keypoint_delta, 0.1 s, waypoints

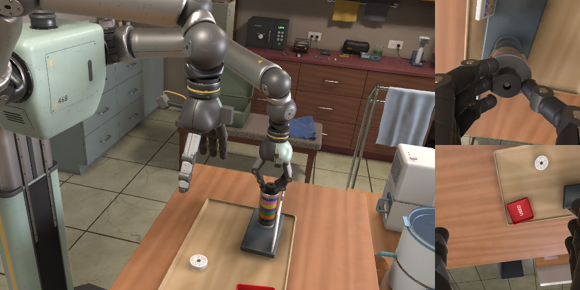R -12 376 668, 0 100 0, 35 0 94, 126, tips 0 -75 145, 23 74 147, 0 74 147, -23 74 147. L 191 594 967, 0 100 0, -99 0 13, 30, tips 0 24 145, 23 -18 146, 0 -24 147, -23 -18 146. Base. Camera 760, 3 44 90, 100 -6 0

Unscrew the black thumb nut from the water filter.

R500500500499500500500500500 L499500500509499535493499463t500505500i500491501m500495500r500492501 B500500500
